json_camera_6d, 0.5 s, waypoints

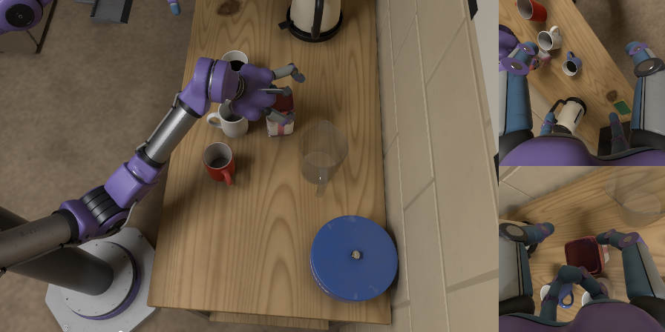R 74 -171 1103, 57 3 82, -66 62 43, 34, tips 0 -80 179, 52 0 182, 0 -26 114, -53 0 183. L -166 -453 1046, 21 59 78, -98 10 19, 195, tips 0 110 179, 110 0 179, 0 -110 179, -110 0 179. Camera 1095, -5 -40 -92
{"right": {"position": [0.074, -0.171, 1.103], "rotation": [0.499, 0.785, -0.367, -0.656, 0.619, 0.431], "gripper": 0.034, "thumb": [0.000, -0.080, 0.179], "index": [0.052, 0.000, 0.182], "middle": [0.000, -0.026, 0.114], "ring": [-0.053, 0.000, 0.183]}, "left": {"position": [-0.166, -0.453, 1.046], "rotation": [-0.036, 0.802, -0.597, -0.976, 0.099, 0.192], "gripper": 0.195, "thumb": [0.000, 0.110, 0.179], "index": [0.110, 0.000, 0.179], "middle": [0.000, -0.110, 0.179], "ring": [-0.110, 0.000, 0.179]}}

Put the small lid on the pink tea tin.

{"right": {"position": [0.078, -0.168, 1.115], "rotation": [0.500, 0.784, -0.369, -0.650, 0.621, 0.439], "gripper": 0.034, "thumb": [0.000, -0.080, 0.179], "index": [0.041, 0.001, 0.180], "middle": [0.000, -0.026, 0.114], "ring": [-0.045, 0.000, 0.182]}, "left": {"position": [-0.166, -0.454, 1.046], "rotation": [-0.037, 0.801, -0.597, -0.976, 0.099, 0.192], "gripper": 0.195, "thumb": [0.000, 0.110, 0.179], "index": [0.110, 0.000, 0.179], "middle": [0.000, -0.110, 0.179], "ring": [-0.110, 0.000, 0.179]}}
